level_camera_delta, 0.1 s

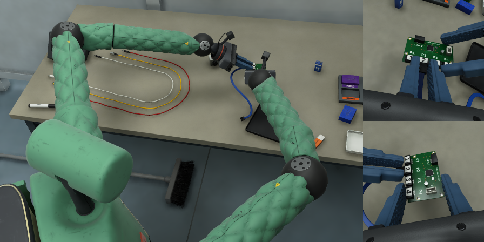R 189 1273 1313, 8 59 80, 100 -1 -9, 50. L 155 1269 1356, 86 50 -11, -12 0 -99, 13. Camera 1378, -7 76 65, 100 9 0

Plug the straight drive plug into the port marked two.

R503500501500501500490 L500500499500500500487
